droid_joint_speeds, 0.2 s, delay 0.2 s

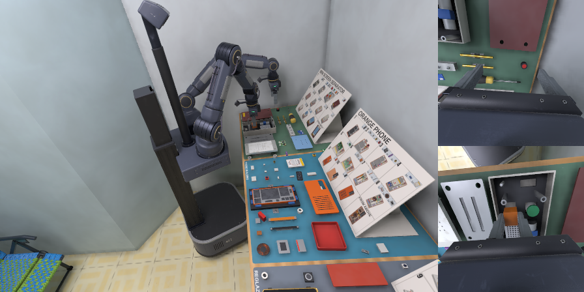R joints -35 39 -11 112 -18 41 66, 389 -46 75, 0 -1 -100, 42 91 -1, 25. L joints -13 59 6 55 -25 74 0, 616 74 123, 0 0 -100, 42 91 0, 110. Torso joints 498. Base. Camera -136 -1088 766, 21 79 -57, 91 -37 -19

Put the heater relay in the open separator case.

[0.01, 0.02, -0.01, 0.00, 0.00, -0.03, 0.00, 1.00, 0.00, 0.00, 0.00, 0.00, 0.00, 0.00, 0.00, 0.00, 0.000, 0.000, 0.000, 0.00]
